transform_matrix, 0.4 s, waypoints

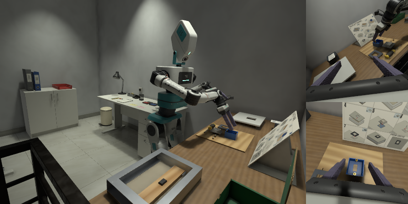R 527 77 896, 56 4 -83, 7 -100 1, 92. L 309 406 1014, 85 -33 -42, -45 -86 -23, 128. Base. Camera 797 -1096 1296, -65 72 -23, 73 68 4
right matrix: 0.826 0.074 0.558 0.527 0.064 -0.997 0.037 0.077 0.559 0.005 -0.829 0.896; gripper: 0.092
left matrix: 0.289 -0.447 0.846 0.309 -0.384 -0.864 -0.326 0.406 0.877 -0.231 -0.422 1.014; gripper: 0.128
base: 0.000 0.000 0.000

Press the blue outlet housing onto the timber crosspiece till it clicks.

right matrix: 0.826 0.080 0.558 0.528 0.066 -0.997 0.046 0.078 0.560 -0.001 -0.828 0.890
left matrix: 0.288 -0.448 0.846 0.309 -0.384 -0.864 -0.326 0.406 0.877 -0.231 -0.421 1.014
